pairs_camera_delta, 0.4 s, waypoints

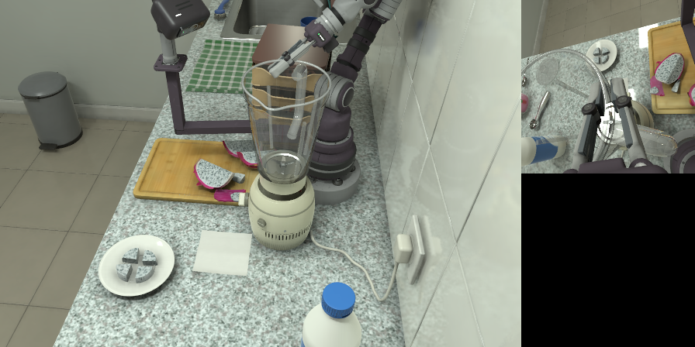R 31 -189 825, -76 61 24, -11 -48 87, 7. Camera 773, 0 -74 -67

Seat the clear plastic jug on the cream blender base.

position x=+1 y=+6 z=+7 rotation rx=-0.1 ry=+0.0 rz=+0.1 grip=-7
